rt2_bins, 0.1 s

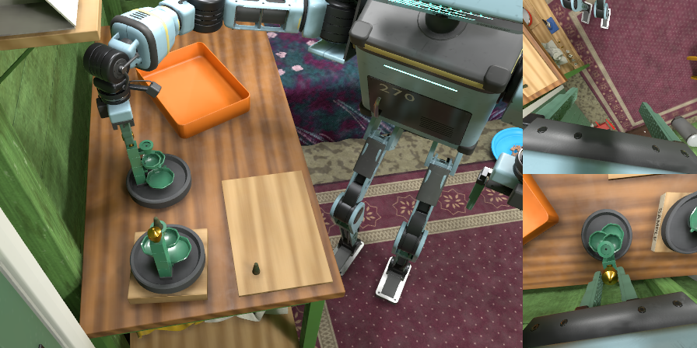R 562 -544 1007, 0 1 -100, 66 75 1, 27. L 440 263 1124, 0 0 -100, 0 100 0, 110. Base. Camera 1113 160 1880, -54 -33 -77, -52 85 0

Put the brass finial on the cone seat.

0 128 128 126 128 128 128 215 128 128 128 128 128 128 0 128 128 128
